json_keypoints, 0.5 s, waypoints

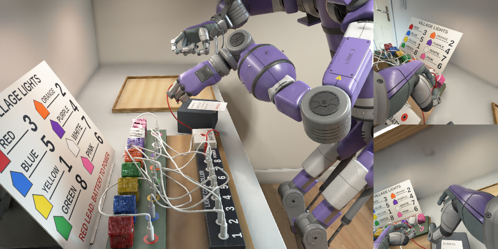R 490 -22 236, 32 74 -59, 92 -40 -1, 35, tips 15 12 111, 15 81 112, 7 43 74, -10 40 66. L 532 102 149, 49 -51 -71, -68 -73 7, 0, tips 17 -35 107, 18 -56 109, 6 -45 63, -10 -42 56. Base. Camera 548 1023 465, -5 -91 -40, -100 6 -1
{"right": {"points": [451.8, -111.1, 306.4, 464.6, -11.0, 236.0, 514.8, -33.0, 235.2], "thumb": [15.2, 12.2, 110.7], "index": [15.4, 80.8, 111.9], "middle": [6.6, 43.3, 73.8], "ring": [-9.8, 40.5, 65.8]}, "left": {"points": [473.9, 163.3, 233.5, 525.5, 94.3, 149.3, 539.3, 109.2, 148.0], "thumb": [17.1, -34.9, 106.7], "index": [18.5, -55.6, 108.8], "middle": [6.2, -44.8, 62.8], "ring": [-9.8, -42.3, 55.9]}, "base": [0.0, 0.0, 0.000]}

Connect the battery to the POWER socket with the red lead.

{"right": {"points": [438.3, -142.7, 320.5, 465.3, -56.8, 236.6, 510.2, -88.2, 236.8], "thumb": [14.6, 11.6, 111.4], "index": [15.2, 80.6, 111.7], "middle": [6.6, 43.3, 73.9], "ring": [-9.8, 40.6, 65.3]}, "left": {"points": [406.6, 196.2, 182.3, 459.4, 133.0, 94.6, 473.4, 147.3, 94.9], "thumb": [20.6, -56.2, 93.2], "index": [23.3, -35.3, 93.4], "ring": [-9.8, -41.8, 56.2]}}
